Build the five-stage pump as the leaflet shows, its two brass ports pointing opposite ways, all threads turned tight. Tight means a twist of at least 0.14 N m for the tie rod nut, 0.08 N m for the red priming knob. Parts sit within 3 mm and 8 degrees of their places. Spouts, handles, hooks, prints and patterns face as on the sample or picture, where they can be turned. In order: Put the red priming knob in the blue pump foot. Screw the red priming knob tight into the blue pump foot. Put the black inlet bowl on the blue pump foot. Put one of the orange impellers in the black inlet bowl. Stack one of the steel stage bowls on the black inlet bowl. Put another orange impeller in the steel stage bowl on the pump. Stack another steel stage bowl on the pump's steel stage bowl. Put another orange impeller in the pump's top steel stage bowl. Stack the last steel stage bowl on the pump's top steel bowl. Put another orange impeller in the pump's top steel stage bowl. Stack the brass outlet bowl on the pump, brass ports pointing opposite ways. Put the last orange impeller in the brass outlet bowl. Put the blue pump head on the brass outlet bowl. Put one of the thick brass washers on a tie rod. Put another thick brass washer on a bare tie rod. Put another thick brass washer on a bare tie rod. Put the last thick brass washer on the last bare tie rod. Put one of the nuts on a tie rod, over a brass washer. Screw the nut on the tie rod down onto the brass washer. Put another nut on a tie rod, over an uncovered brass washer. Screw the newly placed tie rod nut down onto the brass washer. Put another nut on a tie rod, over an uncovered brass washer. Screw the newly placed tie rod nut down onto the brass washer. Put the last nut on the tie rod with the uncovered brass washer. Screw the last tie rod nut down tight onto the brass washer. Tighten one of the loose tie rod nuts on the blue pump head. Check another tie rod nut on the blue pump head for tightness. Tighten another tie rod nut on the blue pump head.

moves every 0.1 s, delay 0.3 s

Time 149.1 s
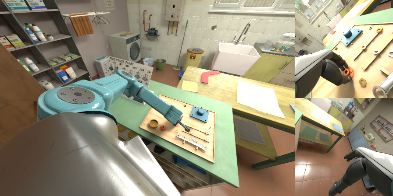C545 R631581192500600500592500539096t515488623i521606624m504606625e573541120 L545645340501600500443500418020t515471625i524435626m507436626e469572350 E553545

Lt501487496i499505498m499506497
Li499505498
Lt501490497m500505498
Lt500491497
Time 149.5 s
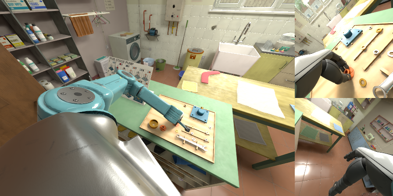C545 R631581192500600500592500539096t515488623i521606624m504606625e573541120 L545645340500600500443500418014t515468624i524439625m506438625e469572350 E553545

L500494500i499504499
L500482500
L495469502500499500500e494483507
L485461506500496501500
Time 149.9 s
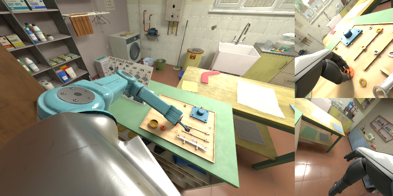C545 R631581192500600500592500539096t515488623i521606624m504606625e573541120 L545645340500600500443500418013t515467624i524439625m506438625e469572350 E553545

L471465512500491501500
L458477518500487500500t500489497i499505498
L451486521500485500500t500488496i499506498m500506497
L448489522500485500500t501486496i499507498m500507497
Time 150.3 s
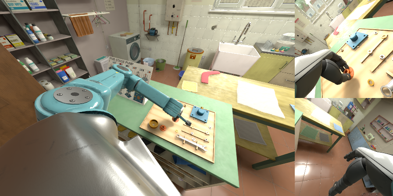C545 R631581192500600500592500539096t515488623i521606624m504606625e573541120 L541631341500600500446500416014t515467624i524439625m506438625e465566353 E553545

L448490522500485501500i499506498
L449490522500485501500t501489497i499505499m500505498
L449489522500484500500
L449489522500484500500
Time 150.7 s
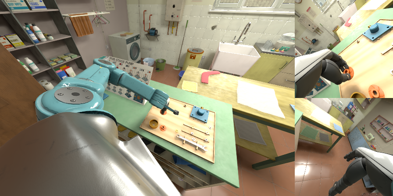C545 R631581192500600500592500539096t515488623i521606624m504606625e573541119 L520625350501600500465500406013t515467624i524439625m506439625e448559353 E553545

L448490522500485501500
L449490521500485501500t500491497i499504498m500505498
L448489521500484500500
L449489522500484500500
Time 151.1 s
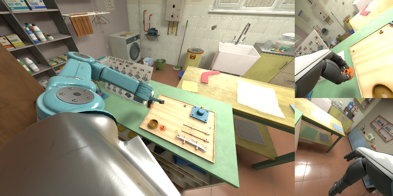C545 R631581192500600500592500539096t515488623i521606624m504606625e573541120 L499621360501600500487500401013t515467624i524439625m506438625e429551348 E553545

L449489522500485500500i499504499e469481473
L449490522500485501500
L448490522500484501500
L448490522500484501500
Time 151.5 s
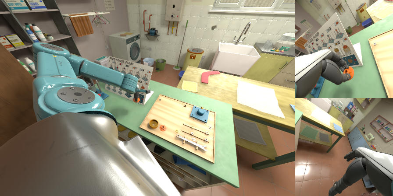C545 R631581192500600500592500539096t515488623i521606624m504606625e573541120 L477616369500600500510500401014t515467624i524439625m506438625e413540339 E553545

L449489522500485500500
L449489522501485500500
L448489522501485500500e488493481
L448489522500485500500e490497484
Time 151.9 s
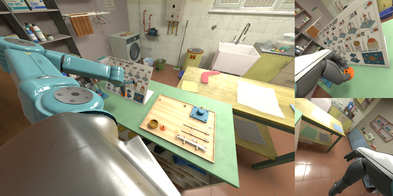C545 R631581192500600500592500539096t515488623i521606624m504606625e573541120 L455612378500600500533500405014t515467624i524439625m506438625e403533328 E553545

L449489522500484500500
L449489522500484501500
L449489522500485501500
L448489522501485501500
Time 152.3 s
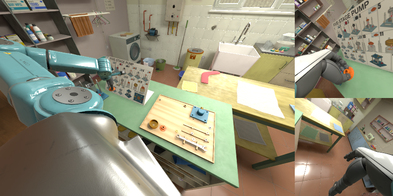C545 R631582193500600500592500539096t515488623i521606624m504606625e573541120 L433608387500600500553500415014t515467624i524439625m506438625e398530319 E553545

L448489522501485500500
L449490522500485500500t500490497
L451490521500485501500t500489497i499505499
L452490520500485501500t500487496i499506498m500506498
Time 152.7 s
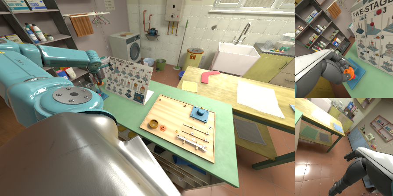C545 R631582193500600500592500539096t515488623i521606624m504606625e573541120 L411603397500600500571500429014t515467624i524439625m506438625e397529317 E553545

L461496517501488501500t500486496i499507498
L475506511501493501500
L487509505501496501500i499506498m499507497
L495506502t501492498i499504499m499505498
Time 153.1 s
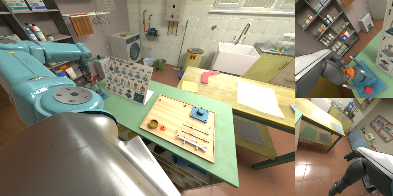C545 R631582193500600500592500539096t515488623i521606624m504606625e573541120 L390599405500600500584500446013t515467624i524439625m507438625e399530321 E553545

hold
Lm500505498
hold
hold
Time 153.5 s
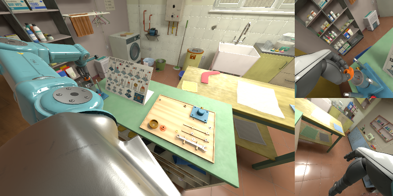C545 R631582193500600500592500539096t515488623i521606624m504606625e573541120 L385602408500600501587501451013t515467624i524439625m506438625e401532325 E553545

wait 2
L500509500500503499500
L500518500500505499500e499507500
L500521500500504499500
L500520501500503500500
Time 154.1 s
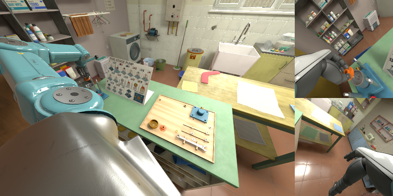C545 R631582193500600500592500539096t515488623i521606624m504606625e573541120 L385602408499600501587501450013t515467624i524439625m506438625e401532325 E553545

L500515500
L500510500
L500508500
L500510500
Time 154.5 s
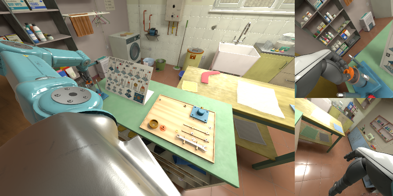C545 R631581193500600500592500539096t515488623i521606624m504606625e573541120 L385610408500600501584500445013t515467624i524439625m506438625e401534325 E553545

L500514500
L500516500
L500511499
hold
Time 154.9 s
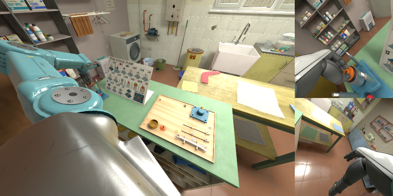C545 R631582192500600500592500539096t515488623i521606624m504606625e573541120 L385614408500600501584500445013t515467624i524439625m506438625e402535327 E553545

L500500500
hold
Lt500493498i499503499m500504499
Lt500498500i500501500m500501500
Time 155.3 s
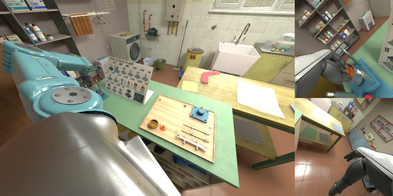C545 R631581192500600500592500539096t515488623i521606624m504606625e573541120 L385618408500600501584500445013t515467624i524439625m506438625e403537328 E553545

Lt500501500i500499500m500499500
Lt500501500i500499500m500499500
Lt500502500i500498500m500498500
Lt500502500i500497500m500497500
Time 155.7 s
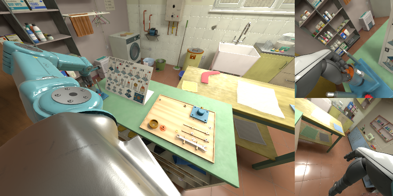C545 R631582192500600500592500539096t515488623i521606624m504606625e573541120 L385618408500600501584500445015t515468624i524439625m506438625e403537328 E553545

hold
hold
Lm500498500
Lm500498500
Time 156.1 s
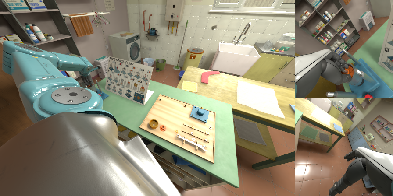C545 R631582192500600500592500539096t515488623i521606624m504606625e573541120 L385618408500600501584500445019t515470624i524436625m506436625e403537328 E553545

hold
Lm500498500
hold
L500498500t500503500i500498500m500496501
L500488500t500509500i500492500m500489501
L500475500t500514500i500486500m500483500
L501461499t501518500i500483500m500483500
L505454497500501499500t501517500i500484500m500487500
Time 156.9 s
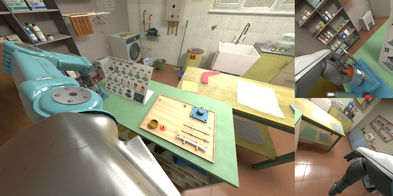C545 R631582192500600500592500539096t515488623i521606624m504606625e573541120 L385618408500600501584500445022t515471624i524435625m506433625e403536328 E553545

L520470489500504499500
L536492480499507500500t500506500e491492484
L545509475499509500500e492495485
L547516474500509500500e495498491
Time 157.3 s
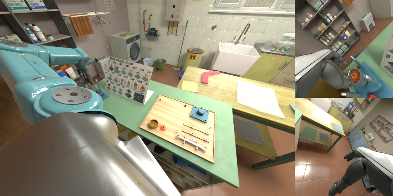C545 R631582192500600500592500539096t515488623i521606624m504606625e573541120 L386603407501600501583500445057t515488625i524418626m506415625e400532323 E553545

L547518473500509500500
L548518473499510500500
L548517473499510499500
L548517472499509499500
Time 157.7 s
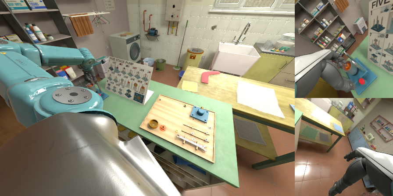C545 R631582192500600500592500539096t515488623i521606624m504606625e573541120 L403604398500600501576500436067t515494625i524413626m506412625e397529317 E553545

L548516473500509500500
L548515473500509500500
L548514473499509500500
L548514473499509500500e510513519
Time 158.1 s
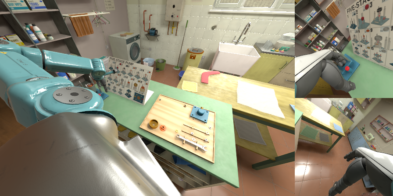C545 R631582193500600500592500539096t515488623i521606624m504606625e573541120 L423611386500600500567500426067t515494625i524413626m506412625e397529318 E553545

L548514473499510499500
L548513473500510499500
L548512472500509500500
L549512472499509500500
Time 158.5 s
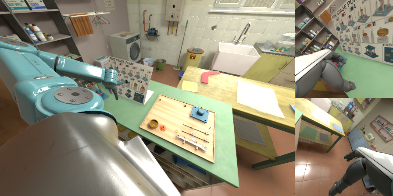C545 R631582193500600500592500539096t515488623i521606624m504606625e573541120 L444617374500600500556500417067t515494625i524413626m506412625e401533325 E553545

L549511472499509500500
L549510473500509500500
L549510472500509500500
L549510472499510500500
